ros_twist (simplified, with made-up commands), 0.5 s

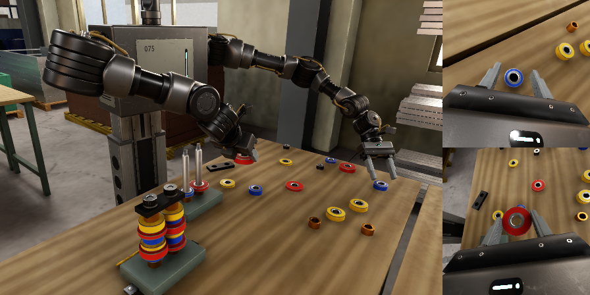R 465 30 170, -22 71 -67, 96 29 0, 59. L 708 473 49, 60 -45 -67, -59 -80 1, 62. Base. Camera 1010 -574 518, -67 64 -37, 68 73 2

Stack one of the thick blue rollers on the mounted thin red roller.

right_twist: {linear: {x: -0.111, y: -0.160, z: 0.105}, angular: {x: 0.01, y: -0.01, z: -0.17}}
right_gripper: {position: 0.049}
left_twist: {linear: {x: 0.000, y: 0.000, z: 0.000}, angular: {x: 0.00, y: 0.00, z: 0.00}}
left_gripper: {position: 0.062}
cmd_vel: {linear: {x: 0.000, y: 0.000}, angular: {z: 0.000}}
